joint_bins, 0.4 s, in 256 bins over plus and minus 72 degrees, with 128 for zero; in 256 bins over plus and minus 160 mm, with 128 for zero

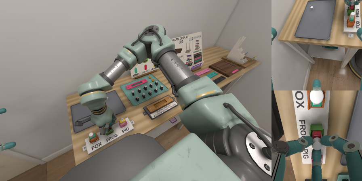R joints 103 16 -113 123 -113 80 -68, 363 -34 90, 0 0 -100, 86 -51 0, 17, tips 0 -16 147, 15 8 147, -14 8 147. L joints 37 75 -29 111 -80 72 -143, 450 284 213, 28 -77 -57, -86 -47 21, 142, tips 0 82 147, 71 -41 147, -71 -41 147. Torso joints 342. Base. Camera 95 -39 578, 60 -36 -72, -51 -86 0

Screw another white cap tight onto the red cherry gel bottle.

121 130 135 128 122 139 191 0 128 133 126 122 125 124 134 124 124 128 128 128 128 128 128 128 255 128 128 128 128 128 128 128 128 128 128 128 128 128
